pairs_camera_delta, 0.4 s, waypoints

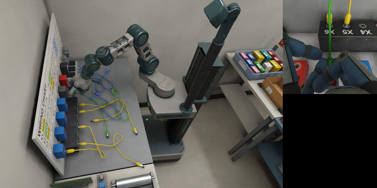R -391 -3 1138, -52 61 60, -44 41 -80, 33, tips 0 -31 128, -24 0 98, 0 20 154, -20 0 154. Base. Camera 1916, 10 -63 -77

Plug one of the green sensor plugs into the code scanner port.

position x=-12 y=+1 z=-2 rotation rx=-0.2 ry=-0.1 rz=+0.2 grip=-15 thumb thumb_x=+0 thumb_y=+0 thumb_z=+0 index index_x=+0 index_y=+0 index_z=+0 middle middle_x=+0 middle_y=-10 middle_z=-5 ring ring_x=+10 ring_y=+0 ring_z=-5 | base forward=+0 left=+0 turn_left=+0.0
